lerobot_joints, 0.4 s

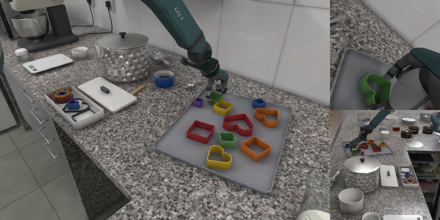R joints -2 87 54 2 1, 764 45 30, 0 1 -100, 100 3 0, 31, tips 15 15 125, 15 78 125, 6 44 68. Torso joints 906. Base. Camera 190 -519 498, 43 71 -56, 84 -53 -3
{"j1.pos": -2.4, "j2.pos": 86.9, "j3.pos": 54.3, "j4.pos": 2.0, "j5.pos": 1.0, "grip.pos": 32, "thumb_x.pos": 15.1, "thumb_y.pos": 14.7, "thumb_z.pos": 124.6, "index_x.pos": 14.8, "index_y.pos": 78.2, "index_z.pos": 125.3, "middle_x.pos": 6.3, "middle_y.pos": 43.6, "middle_z.pos": 68.4, "t1.pos": 906.4, "forward.pos": 0.0, "left.pos": 0.0, "turn_left.pos": 0.0}

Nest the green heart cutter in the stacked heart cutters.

{"j1.pos": -0.5, "j2.pos": 86.9, "j3.pos": 57.0, "j4.pos": -3.6, "j5.pos": 23.7, "grip.pos": 17, "thumb_x.pos": 15.3, "thumb_y.pos": 18.8, "thumb_z.pos": 124.4, "index_x.pos": 15.3, "index_y.pos": 74.6, "index_z.pos": 124.9, "middle_x.pos": 6.2, "middle_y.pos": 43.6, "middle_z.pos": 68.3, "t1.pos": 906.4, "forward.pos": 0.0, "left.pos": 0.0, "turn_left.pos": 0.0}
